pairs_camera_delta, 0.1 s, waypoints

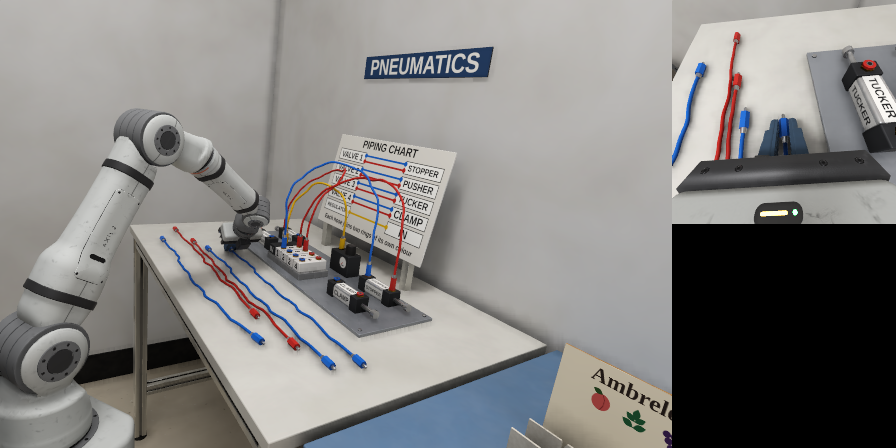R -315 67 1287, -48 45 75, 83 -4 56, 13. Base. Camera 1240, 11 -97 -24

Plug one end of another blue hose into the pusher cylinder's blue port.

position x=+4 y=-49 z=-11 rotation rx=-3.3 ry=-4.4 rz=-11.6 grip=-13 | base forward=-1 left=+0 turn_left=+0.0
